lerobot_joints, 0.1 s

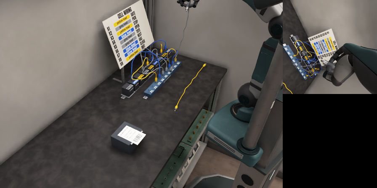R joints 3 -11 87 62 -37, 494 -29 549, 17 -37 -91, 90 44 -1, 2, tips 18 34 106, 19 56 107, 7 45 63. Torso joints 659. Base. Camera -303 957 1027, 59 -51 -63, -66 -76 0
{"j1.pos": 2.7, "j2.pos": -11.4, "j3.pos": 87.1, "j4.pos": 61.8, "j5.pos": -36.9, "grip.pos": 2, "thumb_x.pos": 18.4, "thumb_y.pos": 34.4, "thumb_z.pos": 105.6, "index_x.pos": 18.6, "index_y.pos": 56.4, "index_z.pos": 107.2, "middle_x.pos": 6.6, "middle_y.pos": 45.5, "middle_z.pos": 62.6, "t1.pos": 659.2, "forward.pos": 0.0, "left.pos": 0.0, "turn_left.pos": 0.0}

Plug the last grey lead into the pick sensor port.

{"j1.pos": 5.2, "j2.pos": -12.8, "j3.pos": 88.0, "j4.pos": 63.3, "j5.pos": -37.2, "grip.pos": 0, "thumb_x.pos": 20.6, "thumb_y.pos": 50.1, "thumb_z.pos": 96.8, "index_x.pos": 22.5, "index_y.pos": 40.6, "index_z.pos": 97.3, "middle_x.pos": 6.6, "middle_y.pos": 45.4, "middle_z.pos": 62.7, "t1.pos": 659.2, "forward.pos": 0.1, "left.pos": 0.0, "turn_left.pos": 0.0}
